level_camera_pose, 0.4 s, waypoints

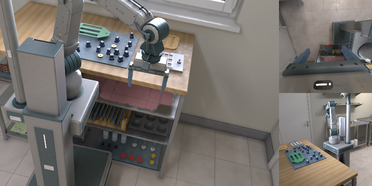R 102 670 823, 0 100 0, -99 0 17, 110. Base. Camera 971, 7 65 76, 99 -11 0
R525668456500600500401500517110 B500500500

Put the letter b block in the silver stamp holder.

R525668455500600500401500517070 B500500499
